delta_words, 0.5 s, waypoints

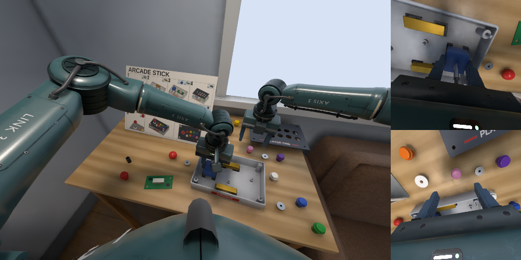R 221 422 381, 0 100 0, 93 0 -37, 77. L 57 464 293, -3 100 2, -95 -4 31, 43. Base. Camera 514, 0 69 72, 100 0 0

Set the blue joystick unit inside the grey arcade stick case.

R right 0 ccw 1 L down 3 near 1 tipnear 2 tipright 1 close 8 B500500500
